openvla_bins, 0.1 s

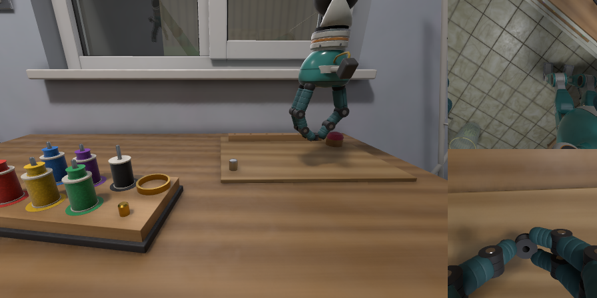R 186 -35 400, 2 94 35, -100 3 -2, 11, tips 0 -14 145, 12 14 146, -12 15 147. L -467 -241 -171, 0 94 34, 83 -19 53, 126, tips 0 75 145, 12 -74 147, -12 -74 147. Base. Head -34 20. Camera 196, 0 -94 -34

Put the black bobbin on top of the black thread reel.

110 127 123 128 128 128 0 128 128 128 128 128 128 128 128 128 128 128 128 128 128 128 255 128 128 128 128 128 128 128 128 128 128 128 128 128 128
